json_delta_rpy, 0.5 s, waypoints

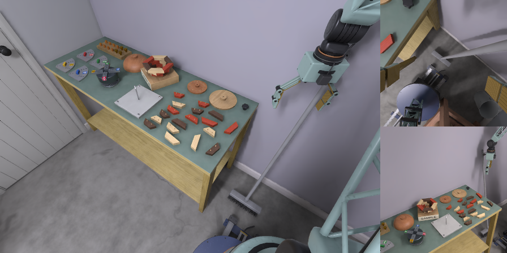R 654 -198 223, -1 -1 -100, 0 -100 1, 176. Base. Camera 55 217 795, 62 6 -78, 9 -100 0

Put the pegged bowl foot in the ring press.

{"arm": {"position": {"x": 0.0, "y": -0.5, "z": -0.2}, "rotation": {"roll": 0.7, "pitch": -0.4, "yaw": 0.0}}, "base": {"forward": -2.0, "left": 0.9, "turn_left": 5.3}}
